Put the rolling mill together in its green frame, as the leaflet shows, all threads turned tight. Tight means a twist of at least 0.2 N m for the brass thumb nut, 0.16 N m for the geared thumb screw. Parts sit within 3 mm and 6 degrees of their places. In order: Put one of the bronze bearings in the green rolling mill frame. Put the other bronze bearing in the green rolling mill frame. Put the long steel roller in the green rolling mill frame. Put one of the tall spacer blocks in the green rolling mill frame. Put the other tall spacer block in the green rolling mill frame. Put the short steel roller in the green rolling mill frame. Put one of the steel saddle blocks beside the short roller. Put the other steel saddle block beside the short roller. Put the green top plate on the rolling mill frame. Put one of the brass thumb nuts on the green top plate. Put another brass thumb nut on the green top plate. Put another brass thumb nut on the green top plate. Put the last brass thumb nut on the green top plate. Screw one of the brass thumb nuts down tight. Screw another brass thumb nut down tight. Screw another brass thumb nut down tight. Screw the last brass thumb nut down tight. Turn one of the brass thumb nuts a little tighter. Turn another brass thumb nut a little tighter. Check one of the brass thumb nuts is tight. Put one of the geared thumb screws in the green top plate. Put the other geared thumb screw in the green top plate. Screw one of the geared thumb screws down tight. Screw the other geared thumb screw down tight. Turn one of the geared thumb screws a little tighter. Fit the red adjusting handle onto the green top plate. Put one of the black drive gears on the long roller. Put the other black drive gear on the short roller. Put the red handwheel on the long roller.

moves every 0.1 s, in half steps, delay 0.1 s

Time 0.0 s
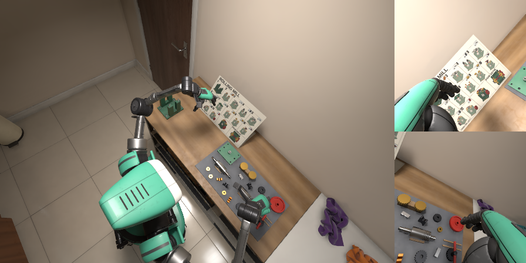C563 R583725272501600500591499541096t515488623i521606624m504606625r487607622l472604602e542722192 L526710395501600500409501459096t515512623i521394624m504394625r487393622l472396602e440717393

hold
R499494499 L499494499
R496480498e504494504 L496480498e511500503
R496466498501500499500e504484507 L494464497501500499500e518492505
R496454498e498468507 L494452497e515478502
R496448498e497460508 L496448498e516468496
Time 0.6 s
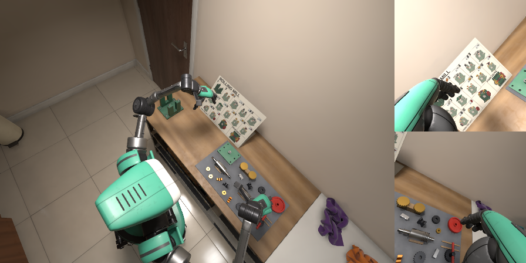C563 R582720272501600500591499541096t515488623i521606624m504606625r487607622l472604602e542721193 L526704395501600500409501459096t515512623i521394624m504394625r487393622l472396602e442716393

R497442500e495456510 L499442499e519462494
R500448500e494456508 L500448500500500500500e514462492
R500458500e493460504 L501460501e509466495
R501464499e493464501 L501464501e506468495
R501462501e494464503 L500460500e507466493
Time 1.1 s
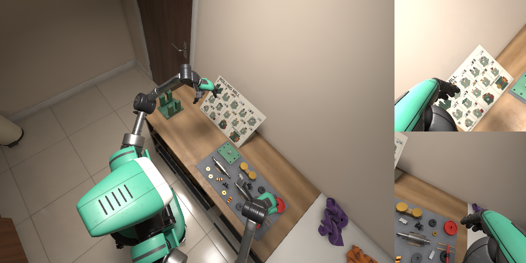C563 R582706271501600500591499541096t515488623i521606624m504606625r487607622l472604602e541709195 L525691395502600500409501459096t515512623i521394624m504394625r487393622l472396602e446707392

R501464501e494464503 L501462499e506468495
R500458500e494460503 L500460500e510466493
R500458500e494460503 L501460501e510466493
R501458501e494460505 L503460500e512466492
R503466500e496466504 L503464500e512470492
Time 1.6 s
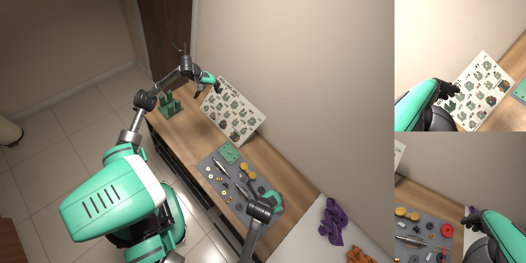C563 R582695272501600500591499541096t515488623i521606624m504606625r487607622l472604602e539699196 L525680395502600500409501459096t515512623i521394624m504394625r487393622l472396602e448698390

R503474500e497472503 L503472500e516478494
R503480500e497474500 L503478503e513484496
R501488501500500500500e500482500 L503488500500500503500e513492496
L500498500e511502498
L500502500500500500500e503502500
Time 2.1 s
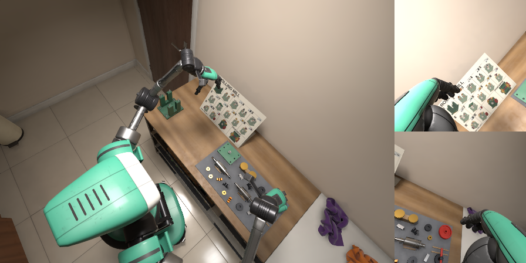C563 R583689272501600500591499541096t515488623i521606624m504606625r487607622l472604602e538692197 L526674395501600500409500459096t515512623i521394624m504394625r487393622l472396602e452693389

Le500504500
hold
R500496500
R499496501
R496500504503498503500
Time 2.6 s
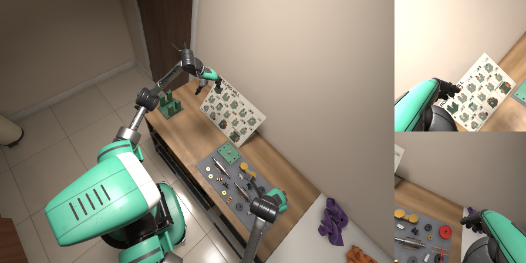C563 R583690272501600500591499541096t515488623i521606624m504606625r487607622l472604602e539693197 L526675395501600500409501459096t515512623i521394624m504394625r487393622l472396602e452693389

R492506512507496507500
R491512522511494509500e500502497
R486514532517490512500e499504493
R479514536522488518500e499512490
R472516543529488522500e500514492
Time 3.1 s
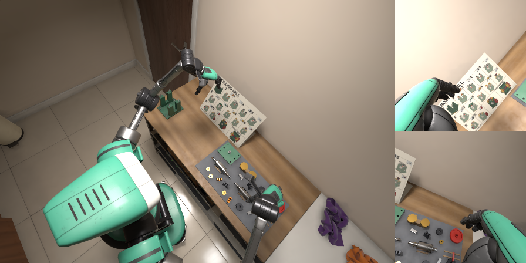C563 R580692278492599510589502546096t515488623i521606624m504606625r487607622l472604602e539693197 L526675395501600500409501459096t515512623i521394624m504394625r487393622l472396602e452693389

R467514550533488527500e503522494
R463510554538488533500e502520493
R457502556542490540500e500524489
R453492555545492546500e500524489
R453480552550494551500e499524487
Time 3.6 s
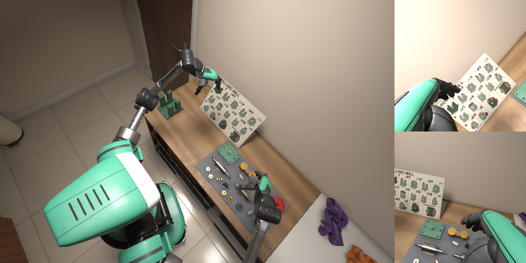C563 R569695293462584539581510557096t515488623i521606624m504606625r487607622l472604602e539698195 L526675395501600500409501459096t515512623i521394624m504394625r487393622l472396602e452693389

R456470547554496559500e499528487
R465454541557500567500e498534486
R478442532558506574500e496534484
R498432521558510583500e495534483
R519420509559514590500e495532486
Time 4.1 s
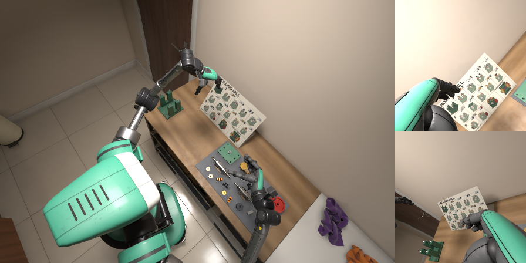C563 R558682305430523567571524566096t515488623i521606624m504606625r487607622l472604602e539706192 L526675395501600500409501459096t515512623i521394624m504394625r487393622l472396602e452693389

R541412500559518598500e495534488
R553410492557520603500e493528487
R561420487554518605500e496524493
R564432481551516605500
R566452477549514605500
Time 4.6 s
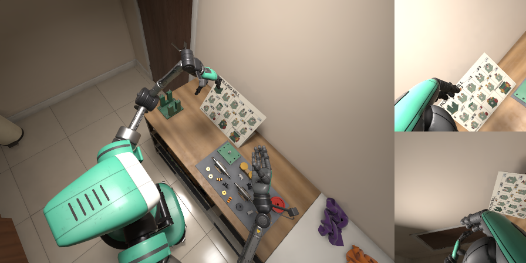C563 R572656304463433564550544574096t515488623i521606624m504606625r487607622l472604602e538713189 L526675395501600500409501459096t515512623i521394624m504394625r487393622l472396602e452693389

R568478473547512606500
R569504471545508611500
R560534477544502618500
R543566487541496623500
R521592502537490624500e502524511
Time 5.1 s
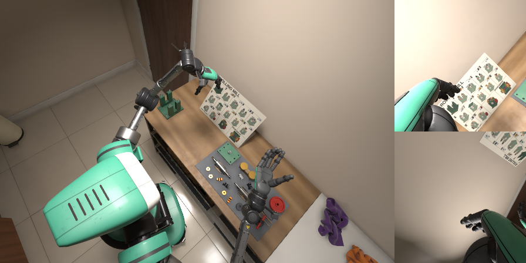C563 R592656297552420531508540591096t515488623i521606624m504606625r487607622l472604602e537718189 L526675395501600500409501459096t515512623i521394624m504394625r487393622l472396602e452693389

R503610509531490624500e502528511
R496632504529494628500e500524506
R493640487529504631500
R493636469527516626500
R487624457524524614500
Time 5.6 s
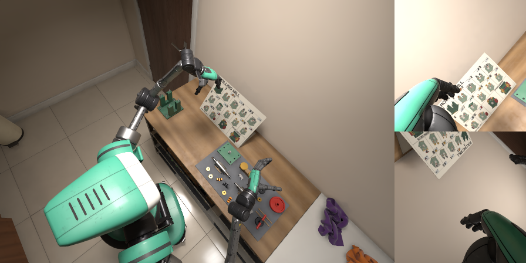C563 R595692295597511521480498598096t515488623i521606624m504606625r487607622l472604602e537724190 L526675395501600500409501459096t515512623i521394624m504394625r487393622l472396602e452693389

R482610454522530603500
R473596454518532593500
R469582455515534584500
R465570459510534575500
R463558463506532568500e494512497
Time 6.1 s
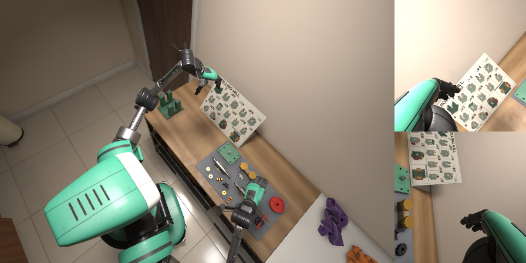C563 R587722283558581507520478595096t515488623i521606624m504606625r487607622l472604602e534728186 L526675395501600500409501459096t515512623i521394624m504394625r487393622l472396602e452693389

R463548466505530561500e494514497
R464538470504528551500e493510496
R467530473501524543500e495508494
R471522478500520535500e497504497
R477518481498516530500e499504499
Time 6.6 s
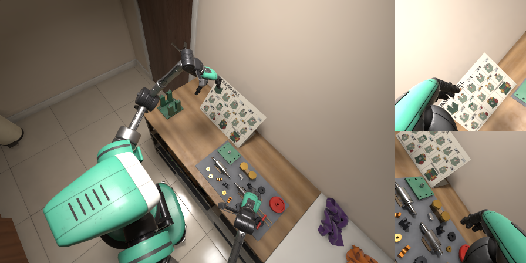C563 R576734274514599502551491586096t515488623i521606624m504606625r487607622l472604602e532730185 L526675395501600500409501459096t515512623i521394624m504394625r487393622l472396602e452693389

R484510485498512521500
R489506491498508513500
R494504497500504506500
R499500499
hold
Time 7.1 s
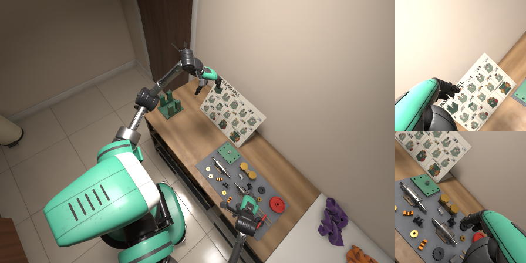C563 R572737272500600500559500581096t515488623i521606624m504606625r487607622l472604602e532731184 L526675395501600500409501459096t515512623i521394624m504394625r487393622l472396602e452693389

hold
R500500500
R502504487500506500500t500505501i500495501m500495500r500495500l500497502 L493508504500498500500
R507514458500518500500t500510501i500490501m500489500r500489500l500492504 L476530512501492499500e453518519
R513524428500530500500t500511501i500488501m500488500r500488500l500491504 L455554522503486494500
R515530404499540499500t500513500i500488500m500488500r500488500l501492504 L438570527504482493500
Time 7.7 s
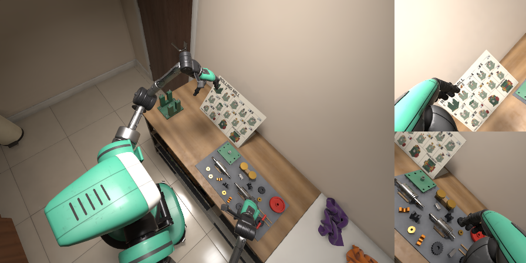C563 R574739266500600500566500575087t515495624i521597626m504598625r488599622l472599605e529730180 L523679397502600501411502455096t515512623i521394624m504394625r487393622l472396602e448695390

R518536390499546499500t500512500i500489500m500488500r500488500l501494503 L431580531504480493500
R521538385499548499500t500512500i500489500m500488500r500488500l500490502 L429584536504478493500
R523538383497548500500t500513500i500489500m500488500r500488500l500489502 L429588536504478493500
R523538383497550500500t500511500i500489500m500488500r500488500l500489500 L429588536504478493500
R523538383499550499500t500510500i500488500m500488500r500488500l500489500e433386478 L428588537504478493500
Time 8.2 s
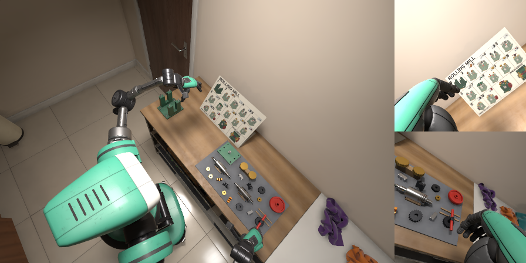C563 R579749236501600499591500541050t515515624i521579626m504580625r488579622l472584609e509711158 L505701406508599507421511439096t515512623i521394624m504394625r487393622l472396602e418707395

R521538382499550499500t500509500i500489500m500489500r500490500l500489500e445418491 L428588537504476493500
R523538381499550499500t500508500i500494500m500495500r500495500l500495500 L428586534506476495500
R523542381497550500500t500503500i500497500m500497500r500497500l500496500 L432584533506478495500
R524540382499550499500i500498500l500497500 L438576530506480495500
R523540383497550500500t500505499i500496499m500497499 L448566526504484496500
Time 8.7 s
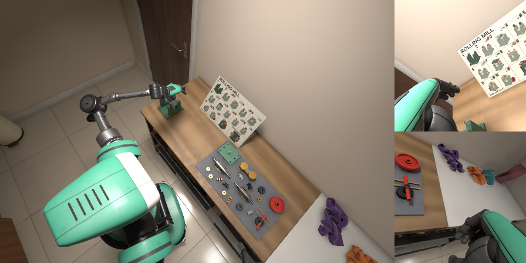C563 R585758208501600498600499501027t515525625i521568626m504568625r488568622l472572609e496690155 L488722415512598514435518426096t515512623i521394624m504394625r487393622l472396602e385703382

R524538382497550500500t500502500i500500499m500499500 L463546518503488497500
R524540382497550500500i500501500 L481522509
R524542385497550500500
R524542385497550500500
R524540385496548501500
